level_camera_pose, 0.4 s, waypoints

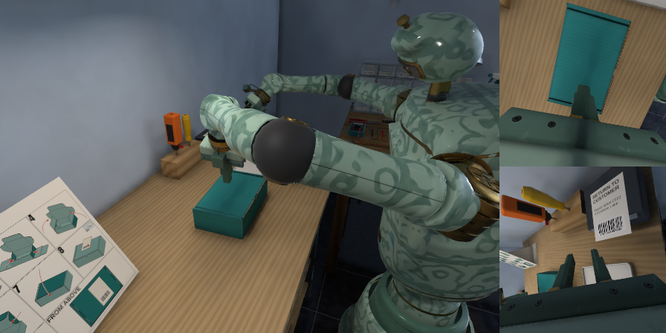R -50 435 1100, -67 65 -35, 20 62 76, 30. L -65 429 696, 1 97 26, 95 7 -30, 0. Base. Camera 576, -1 49 87, 100 1 0
R487609525433565465520562576030 L484607424501597526595507470000 B500500500

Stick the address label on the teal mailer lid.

R493607544424555467517567572030 L476605420506594533595504471000
